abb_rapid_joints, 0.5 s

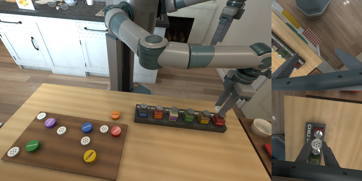R joints 90 28 -84 66 -93 95 5, 753 -236 137, 0 0 -100, 54 -84 0, 38. L joints 112 12 -89 86 -69 97 -105, 586 -17 318, 0 0 -100, 0 100 0, 128. Torso joints 611. Base. Camera 703 -800 593, -45 58 -68, 75 65 5
T_ROB_R: MoveAbsJ [89.9,28.4,-84.0,66.2,-92.5,95.1,5.1], vmax, fine, tool0;
T_ROB_R: g_MoveTo 37.6;
T_ROB_L: MoveAbsJ [112.0,12.1,-88.9,85.5,-69.0,97.2,-105.0], vmax, fine, tool0;
T_ROB_L: g_MoveTo 128.0;
Set_torso [610.7];
Set_base [0.0,0.0,0.0];

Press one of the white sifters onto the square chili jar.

T_ROB_R: MoveAbsJ [89.3,24.1,-84.4,58.5,-93.3,93.9,1.6], vmax, fine, tool0;
T_ROB_R: g_MoveTo 0.0;
